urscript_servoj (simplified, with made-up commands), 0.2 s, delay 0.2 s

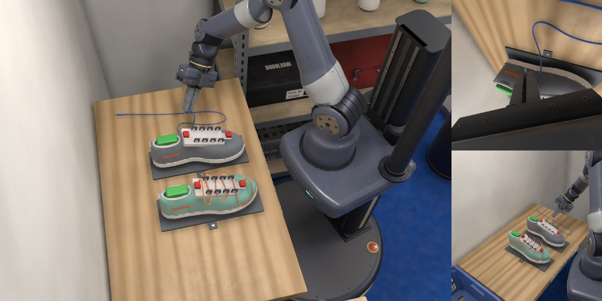R joints 64 38 97 46 61 -6, 361 -297 120, 53 36 -77, -83 7 -55, 3. Torso joints 540. Base. Camera 706 562 1239, -27 -49 -83, -88 48 0
servoj([1.1204, 0.6649, 1.6930, 0.8114, 1.0675, -0.0981])
rq_move(247)
set_torso([0.540])
set_base([0.000, 0.000, 0.0000])

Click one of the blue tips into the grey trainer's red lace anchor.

servoj([1.3264, 0.6084, 1.9391, 0.9158, 1.2950, 0.0557])
rq_move(254)
